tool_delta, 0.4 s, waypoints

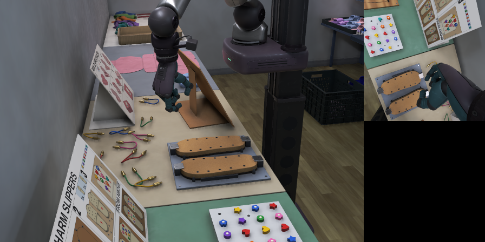R -10 412 1033, 48 77 42, -55 64 -53, 16, tips 17 25 106, 17 67 107, 6 44 74, -10 40 66, -22 39 60. Base. Camera 689, -2 42 91, 100 4 0

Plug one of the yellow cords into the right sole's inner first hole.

R455605534495498442494t501506498i501493498m500500499r500500500l501500500 B500500500
